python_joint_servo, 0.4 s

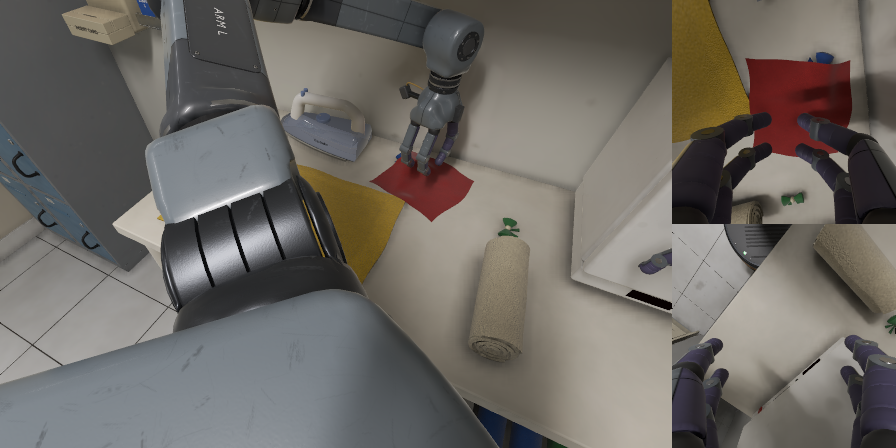R joints 92 13 -83 91 92 -97 -12, 608 105 197, 0 0 -100, 0 100 0, 151, tips 22 -87 176, 22 87 176, -22 87 176, -22 -87 176. L joints 11 109 -33 89 -69 70 15, 480 616 93, 0 -1 -100, 89 45 0, 32, tips 22 26 176, 22 -25 176, -22 -25 176, -22 25 176. Torso joints 663. Head 71 49. Camera 75 74 602, 21 62 -75, 95 -32 0
right.servo_j([1.600, 0.231, -1.449, 1.581, 1.600, -1.699, -0.217])
right.gripper.move(0.151)
right.move_thumb(0.022, -0.087, 0.176)
right.move_index(0.022, 0.087, 0.176)
right.move_middle(-0.022, 0.087, 0.176)
right.move_ring(-0.022, -0.087, 0.176)
left.servo_j([0.183, 1.900, -0.575, 1.554, -1.212, 1.215, 0.256])
left.gripper.move(0.032)
left.move_thumb(0.022, 0.026, 0.176)
left.move_index(0.022, -0.025, 0.176)
left.move_middle(-0.022, -0.025, 0.176)
left.move_ring(-0.022, 0.025, 0.176)
torso.move(0.663)
head.move(1.244, 0.853)

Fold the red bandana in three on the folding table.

left.servo_j([0.149, 1.842, -0.623, 1.544, -1.257, 1.127, 0.244])
